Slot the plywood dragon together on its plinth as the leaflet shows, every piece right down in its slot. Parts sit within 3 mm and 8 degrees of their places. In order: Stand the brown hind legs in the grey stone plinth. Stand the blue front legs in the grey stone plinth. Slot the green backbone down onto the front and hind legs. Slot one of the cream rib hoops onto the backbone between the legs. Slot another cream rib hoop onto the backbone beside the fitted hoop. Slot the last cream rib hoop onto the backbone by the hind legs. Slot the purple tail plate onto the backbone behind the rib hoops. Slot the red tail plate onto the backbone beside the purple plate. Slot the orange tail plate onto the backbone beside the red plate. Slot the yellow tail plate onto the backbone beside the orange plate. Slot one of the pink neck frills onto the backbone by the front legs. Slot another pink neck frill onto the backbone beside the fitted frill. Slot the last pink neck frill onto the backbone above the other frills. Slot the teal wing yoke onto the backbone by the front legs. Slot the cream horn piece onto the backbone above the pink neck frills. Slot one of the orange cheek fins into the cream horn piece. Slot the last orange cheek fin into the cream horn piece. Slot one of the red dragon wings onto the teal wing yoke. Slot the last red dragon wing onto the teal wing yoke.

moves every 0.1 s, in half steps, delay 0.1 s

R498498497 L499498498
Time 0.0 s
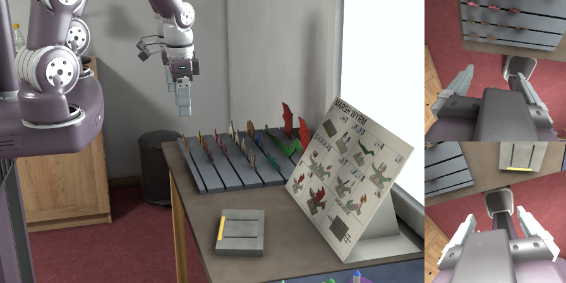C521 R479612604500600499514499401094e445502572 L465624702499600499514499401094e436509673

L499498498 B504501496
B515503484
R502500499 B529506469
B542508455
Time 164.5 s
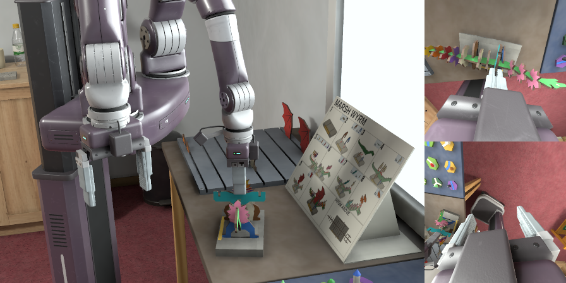C521 R458612482500600501416500446094e451496520 L512653566500600501491501400004e497532592

L500514503
L500516503
L500516503
L500514503
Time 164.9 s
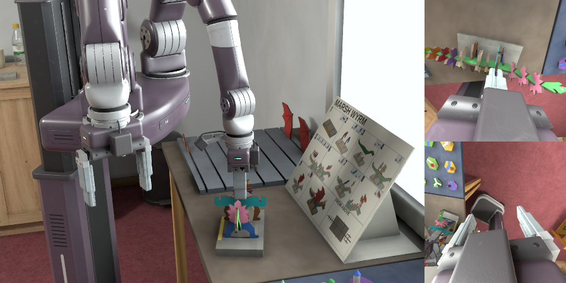C521 R458612482500600501416500446094e451496520 L513656566500600501491501400004e497535591

L498516501
L498516501
L500512503
L500508503
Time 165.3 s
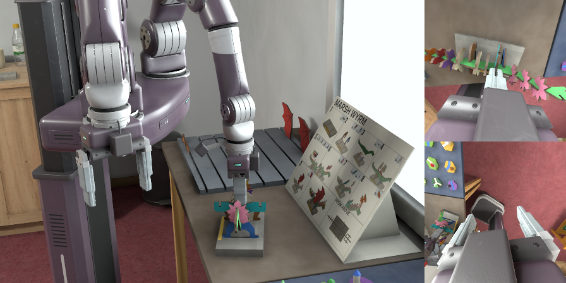C521 R458612482500600501416500446094e451496520 L513659566500600501491501400004e498538589

hold
hold
L500500503500500500510
L500500503500500500509
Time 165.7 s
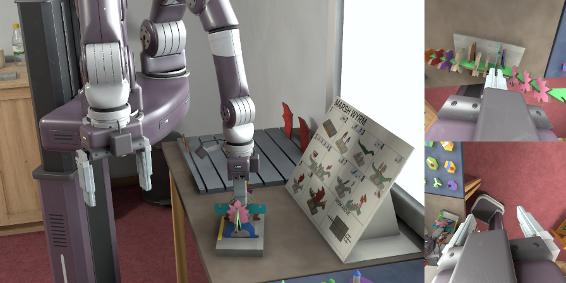C521 R458612482500600501416500446094e451496520 L513660566500600500491500400004e498539589

hold
hold
L498494501
L498472501
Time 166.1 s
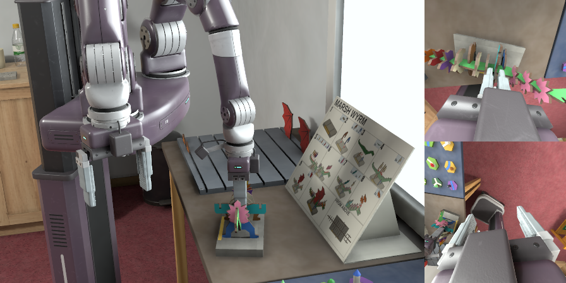C521 R458612482500600501416500446094e451496520 L513661566500600501491501400013e498539589

L500450503
L502440506500496500500
L502442516500492500500
L507456537500480500500
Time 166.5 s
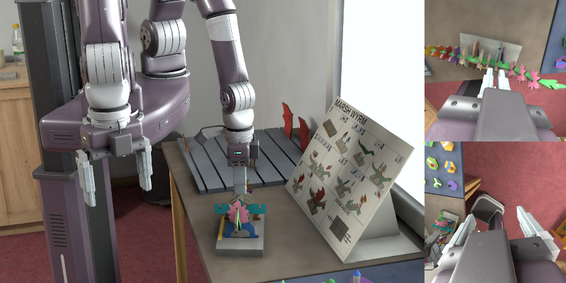C521 R458612482500600501416500446094e451496520 L513651566500600500493500400013e497532592

L512472561500470500500e503470545
L514486574500464500500e508478546
L515492575500462500500e512482543
L515496575500460500500e512486541
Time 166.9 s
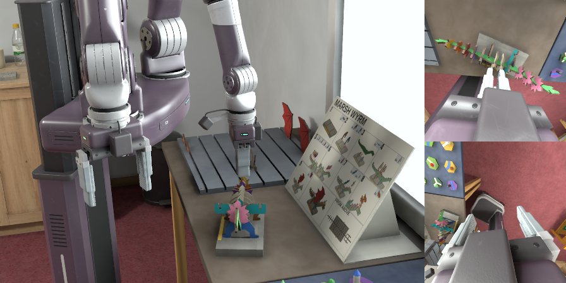C521 R458612482500600501416500446094e450496520 L515645579500600500514500401013e497525601

L515498575500460500513
L513500577501460502500
L513500577503462500500
L512500578502460499500
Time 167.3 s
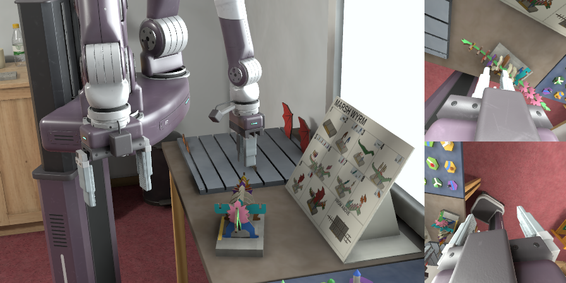C521 R458612482500600501416500446094e450496520 L518645594499600499542500409026e500522610

L513500577502460499500
L512500578500462500500
L512500578500462500500
L512500578502460499500
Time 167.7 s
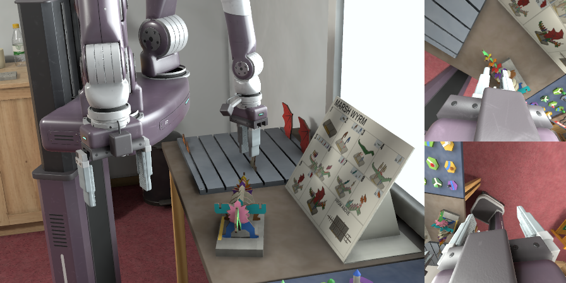C521 R458612482500600501416500446094e450496520 L521645610500600499566500425026e503521619

L512502578502460499500
L509502577502462499500
L509500577502460499500
L507500579501460502500
